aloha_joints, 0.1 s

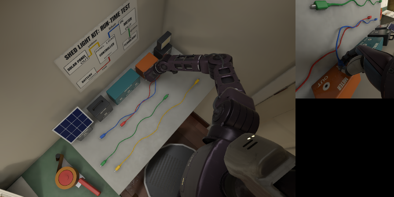R joints 11 58 -40 71 83 -30 -102, 428 -424 47, 42 -45 -79, 24 89 -38, 8, tips 15 30 104, 20 51 106, 7 51 105, -8 36 47, -18 35 43. Torso joints 879. Base. Camera 227 45 1075, 14 -30 -94, -91 -41 0
[0.199, 1.013, -0.693, 1.235, 1.441, -0.516, -1.779, 0.10, 0.015, 0.030, 0.104, 0.020, 0.051, 0.106, 0.007, 0.051, 0.105, -0.008, 0.036, 0.047, -0.018, 0.035, 0.043, 0.879, 0.000, 0.000, 0.000]

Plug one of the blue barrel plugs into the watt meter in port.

[0.180, 1.025, -0.693, 1.262, 1.420, -0.494, -1.749, 0.00, 0.013, 0.051, 0.095, 0.018, 0.037, 0.101, 0.005, 0.039, 0.100, -0.008, 0.036, 0.047, -0.018, 0.035, 0.043, 0.879, 0.000, 0.000, 0.000]
